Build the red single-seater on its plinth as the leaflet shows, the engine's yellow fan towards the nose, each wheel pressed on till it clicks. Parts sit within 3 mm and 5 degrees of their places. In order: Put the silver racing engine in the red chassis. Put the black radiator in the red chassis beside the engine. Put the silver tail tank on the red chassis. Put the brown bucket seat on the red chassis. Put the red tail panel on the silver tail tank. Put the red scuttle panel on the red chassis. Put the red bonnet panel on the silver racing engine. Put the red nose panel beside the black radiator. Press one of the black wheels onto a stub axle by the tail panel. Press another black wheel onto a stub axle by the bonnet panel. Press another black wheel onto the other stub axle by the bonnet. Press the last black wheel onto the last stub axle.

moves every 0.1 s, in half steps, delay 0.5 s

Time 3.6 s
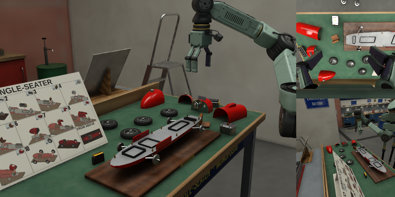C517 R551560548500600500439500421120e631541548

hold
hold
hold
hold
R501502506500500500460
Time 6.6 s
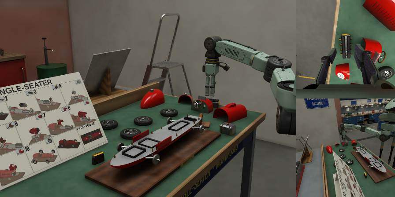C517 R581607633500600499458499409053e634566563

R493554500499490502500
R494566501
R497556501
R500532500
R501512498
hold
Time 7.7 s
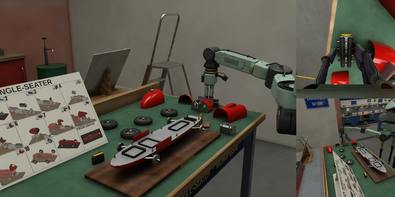C517 R580620633500600500462500408053e636574564

hold
hold
hold
hold
hold
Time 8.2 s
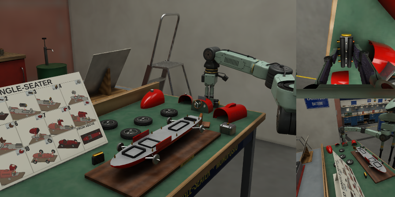C517 R580620633500600500462500408042e636574564

hold
R499456502e491470496
R499412502e480448494
R499386497e473440494
R497392491500498500500e474448493
R484418466500488500500e498460489
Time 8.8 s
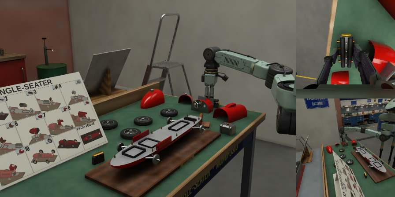C517 R580620633500600500462500408042e636574564

R467446436500478500500e519474489
R461474416501472498500e533488490
R458492406498468499500e535498489
R456504403497468501500e528504494
R455502404497468501500e520490491
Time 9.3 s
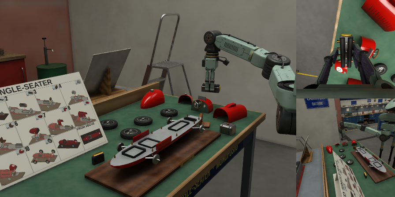C517 R579597632499600500463500407042e631563562

R454502401497466501500e516476486
R454502401497466501500e508480491
R455504400497468501500e502494497
R454502401497468501500e494500501
R452502400500466500500e485500505
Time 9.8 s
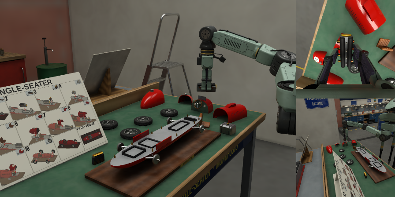C517 R567593606500600501492501400042e640559559

R454502401500466500500e480498506
R454502401497468501500e475496505
R453502403497468501500e467498507
R454502401497466501500e461498508
R454502401499466502500e457498508
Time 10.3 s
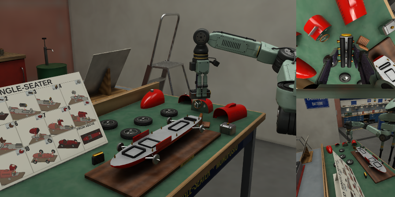C517 R556594583500600500519500402042e641556558

R454502401500466500500e448494507
R454502401498468499500e442494505
R456500403497468501500e438494503
R455500404499468502500e435494501
R455500404500468500500
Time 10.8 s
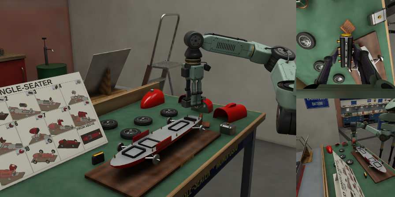C517 R543595554500600500551500414042e631555560

R460502410498470499500e422508500
R475500443497480501500
hold
R500498500
hold
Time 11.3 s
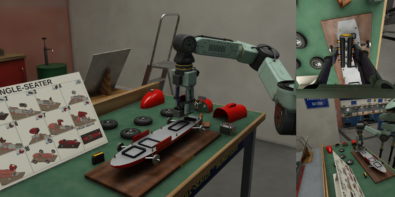C517 R532595531500600500572500431042e617553561

R500502500
R500512500
R502524501502500501500
R502526501
R500522500
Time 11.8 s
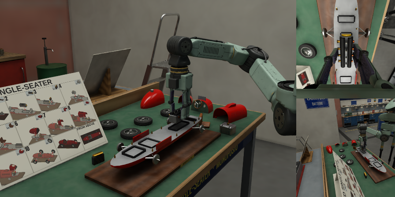C517 R528595521500600499580499440042e607554561

R500516500
R500514500
hold
R500504500
hold
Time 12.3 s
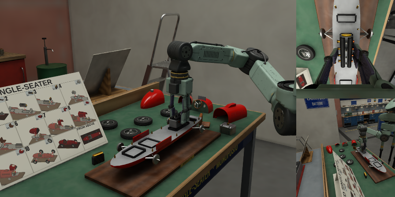C517 R528600521500600500580500440042e607557561

hold
R500506500500500500518
hold
hold
hold
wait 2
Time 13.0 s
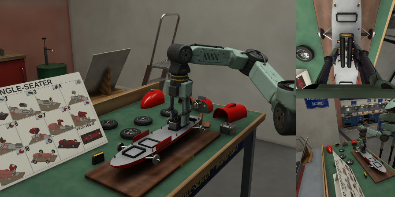C517 R528602521500600500580500440042e607558562

hold
hold
R493458496500502500500e492474490
R480424490500502500471e477454480
R451436476500504500500e447458475
